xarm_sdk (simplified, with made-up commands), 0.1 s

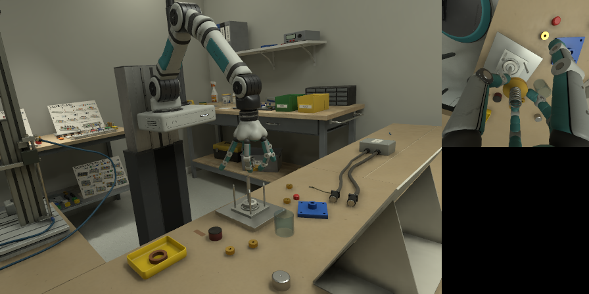R 622 -104 172, 1 0 -100, 87 -50 1, 42, tips 0 -28 146, 90 -29 145, 17 23 147, -18 24 146, -95 -31 143. Camera 1165 -801 465, -68 70 -25, 73 68 -8
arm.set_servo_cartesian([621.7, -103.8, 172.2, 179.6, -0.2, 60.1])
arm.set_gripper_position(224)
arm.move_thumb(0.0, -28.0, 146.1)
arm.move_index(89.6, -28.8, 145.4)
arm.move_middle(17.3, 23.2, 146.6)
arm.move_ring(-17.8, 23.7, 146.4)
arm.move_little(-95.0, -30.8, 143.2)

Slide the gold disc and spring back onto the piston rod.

arm.set_servo_cartesian([608.3, -114.2, 164.3, 180.1, -0.1, 58.6])
arm.set_gripper_position(144)
arm.move_thumb(0.0, -16.3, 140.6)
arm.move_index(89.6, -28.7, 145.4)
arm.move_middle(8.3, 14.2, 141.6)
arm.move_ring(-8.8, 14.7, 141.4)
arm.move_little(-99.7, -32.3, 139.7)
